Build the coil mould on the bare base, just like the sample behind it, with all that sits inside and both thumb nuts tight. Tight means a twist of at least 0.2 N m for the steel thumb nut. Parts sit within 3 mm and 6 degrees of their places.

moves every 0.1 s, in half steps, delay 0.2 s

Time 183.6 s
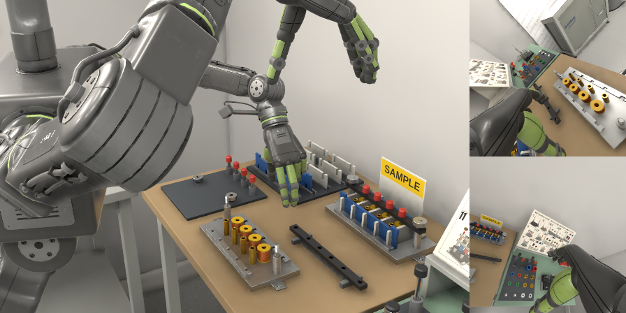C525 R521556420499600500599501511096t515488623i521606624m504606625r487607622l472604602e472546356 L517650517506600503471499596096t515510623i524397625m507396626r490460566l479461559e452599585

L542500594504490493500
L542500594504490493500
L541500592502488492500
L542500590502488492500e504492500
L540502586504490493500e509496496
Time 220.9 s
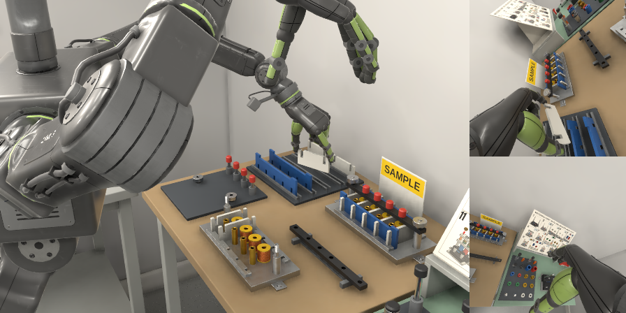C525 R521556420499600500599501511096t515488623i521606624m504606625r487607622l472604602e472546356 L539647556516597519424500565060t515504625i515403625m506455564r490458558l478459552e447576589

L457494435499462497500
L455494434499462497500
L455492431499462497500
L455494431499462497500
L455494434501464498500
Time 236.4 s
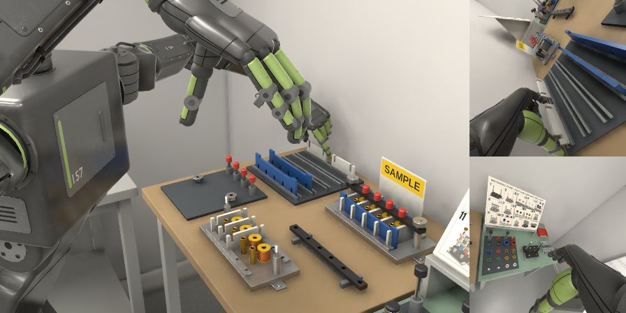C525 R496556382499600500596501474096t515488623i521606624m504606625r487607622l472604602e427546340 L547664605529594517451499587063t515507624i515402625m506456574r490459566l479461559e467587584

Lt500494502i500507502m500500497r500500497l500500497
Li500508501l501500497
Lm500500497r500500497
Lt500494501i500506501m500500497r499500497l501499498
Lm500500497l500500498
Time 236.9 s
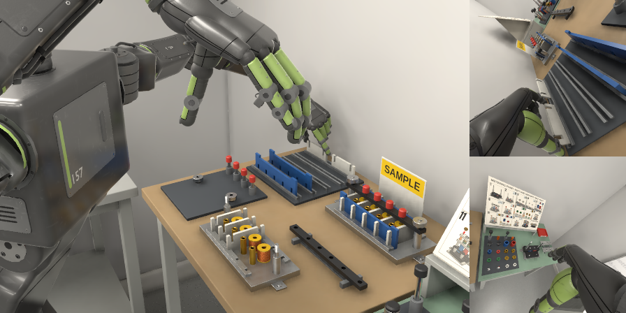C525 R496556382499600500596501474096t515488623i521606624m504606625r487607622l472604602e427546340 L547664604529594517452499587061t515506625i515404626m506456571r491460563l479461557e467587584

Lm500500497r500500497l500500498
hold
Lm500500497r500499498l500499498
L498494499
L498476499
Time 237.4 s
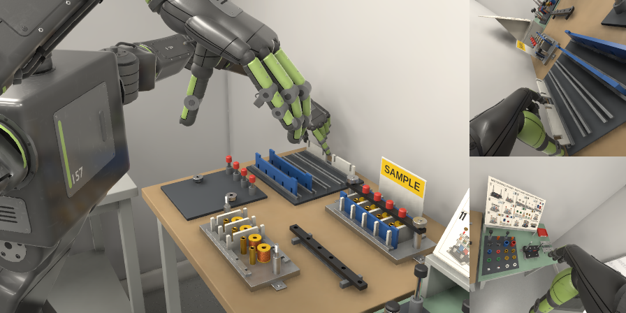C525 R496556382499600500596501474096t515488623i521606624m504606625r487607622l472604602e427546340 L547664605529594517451499587061t515506625i515404626m506456567r490460559l479461554e467587584

L496454495m500499499r500499499l500499499
L487438478500494500500
L480436456500486500500
L472450434500476500500
Re500500500 L466468420500470500500e419494519
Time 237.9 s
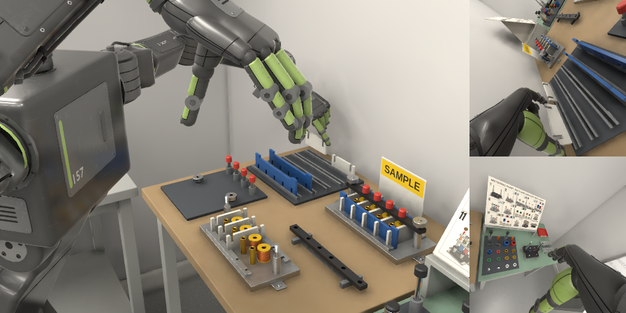C525 R497556382499600500596501474096t515488623i521606624m504606625r487607622l472604602e427546340 L546655602528594518448498586061t515506625i515404626m506455564r490458558l478459552e460584587

L465480410498468499500e433490511
L466488405498468499500e446490510
L466490408497468498500
L466494412496470500500
L467494415497470501500e487496502
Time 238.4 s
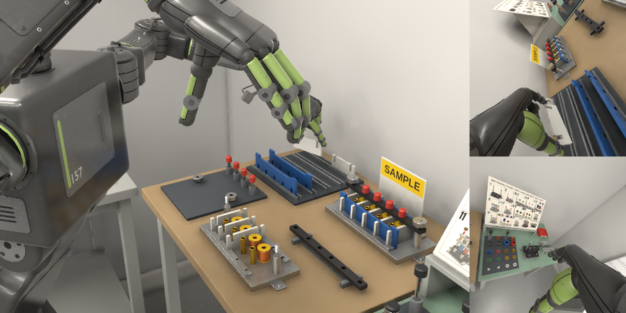C525 R496556381499600500596501474096t515488623i521606624m504606625r487607622l472604602e427546340 L538649582524594525428499570061t515506625i515404626m506455564r490458558l478459552e439583591

Re502500501 L466494412498468499500e493514500
L465492410499466497500e507516500
Re503502499 L464490407499464497500e527516497
L464492404500464500500e552512494
L467490403501464498500
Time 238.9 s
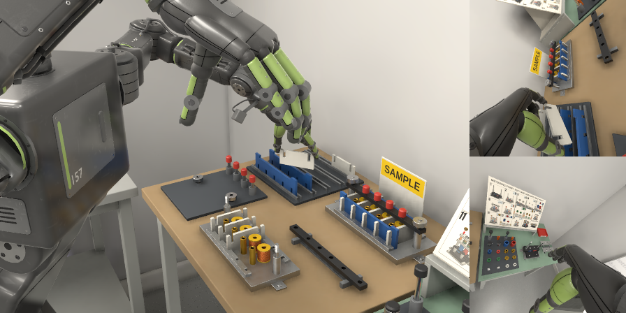C525 R496556382499600500596501474096t515488623i521606624m504606625r487607622l472604602e427546340 L528647555516594530410502543061t515506625i515404626m506455564r490458558l478459552e436583592

L467494403501464498500
L477492405499462497500
L483492404499462497500
L479494402500464500500e658494414
L469494403502466501500e649496393
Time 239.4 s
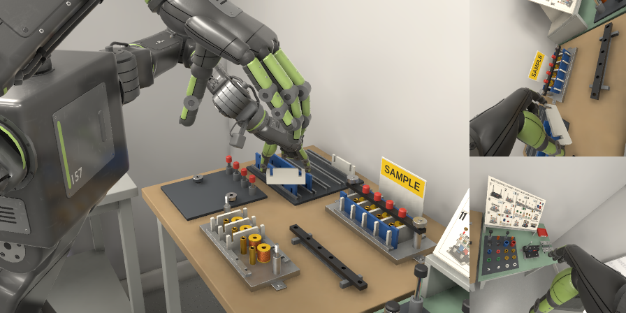C525 R496556381499600500596501474096t515488623i521606624m504606625r487607622l472604602e428546340 L521645531509594534401505513061t515506625i515404626m506455564r490458558l478459552e459584587

L457492407503466499500e632504379
L446494410502466501500e617496365
L448496411502466501500e601464346
L455498415503466499500e580448338
L464504423503468499500e552458354
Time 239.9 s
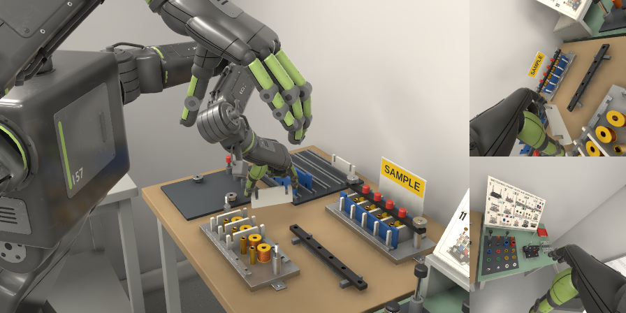C525 R496556381499600500596501474096t515488623i521606624m504606625r487607622l472604602e428546340 L510644503499594535403507478061t515506625i515404626m506455564r490458558l478459552e497583558

L470516436502472501500e529478380
L480524456501482503500e514488413
L488530477499490502500t499495501e507494446
L495528492e502496469
L497520501e500496484
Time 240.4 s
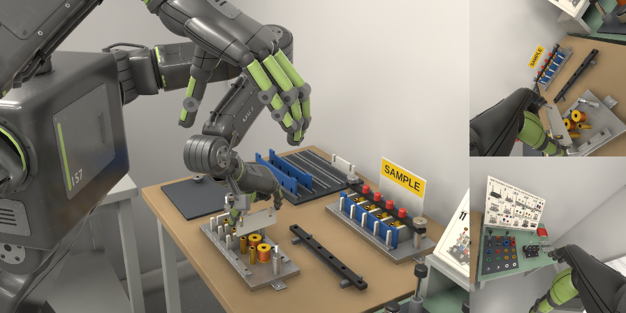C525 R496556381499600500596501474096t515488623i521606624m504606625r487607622l472604602e428546340 L502648486492593535410509456061t515506625i515404626m506455564r490458558l478459552e510574523

hold
hold
L499498502
hold
hold
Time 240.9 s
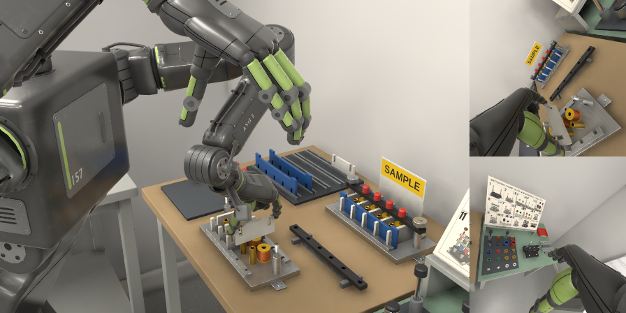C525 R496556381499600500596501474096t515488623i521606624m504606625r487607622l472604602e428546340 L502651485491593535411508455061t514506625i515404626m506455564r490458558l478459552e510573518

L500500504
hold
L500500504
L498498503
hold
hold
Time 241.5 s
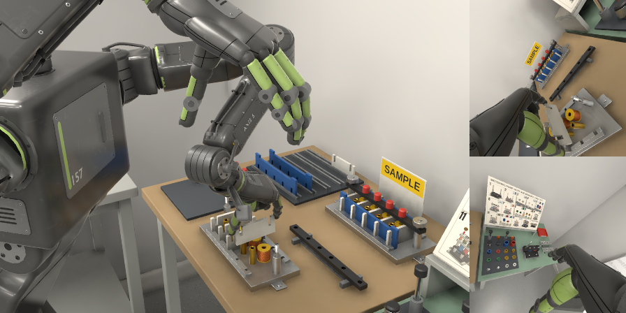C525 R496556381499600500596501474096t515488623i521606624m504606625r487607622l472604602e428546340 L502652485491593535411508455061t514506625i515404626m506455564r490458558l478459552e510574519

L499498502
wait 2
L499504502503498499500e502494492
L499508502e500494481
L498508499e500490484
L498508499500498500500e499494486
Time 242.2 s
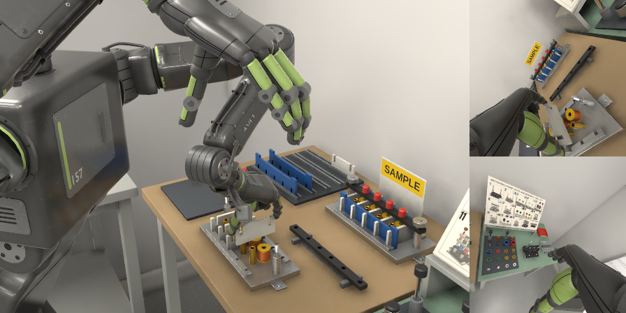C525 R496556381499600500596501474096t515488623i521606624m504606625r487607622l472604602e428546340 L502652486491593535411509455061t514506625i515404626m506455564r490458558l478459552e511573518

L499514502e500504488
L499522502
L499524502
L498520503
L498514503
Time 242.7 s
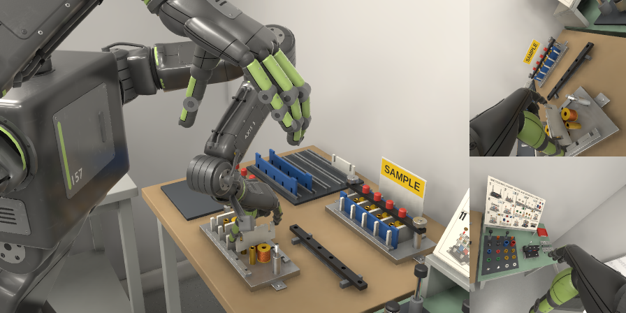C525 R496556381499600500596501474096t515488623i521606624m504606625r487607622l472604602e428546340 L502656485491593536412509454061t514506625i515404626m506455564r490458558l478459552e511573514

L497510501
L496504500
L494502499
L493500500
L495500501
